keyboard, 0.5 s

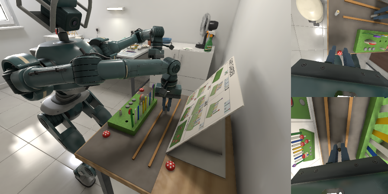R 101 393 518, 0 100 0, -98 0 18, 11. L 63 300 758, -1 96 -28, -54 -24 -81, 24. Base. Camera 432, 0 54 84, 100 0 0

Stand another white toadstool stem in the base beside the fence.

R> a64 r83 s2 x11
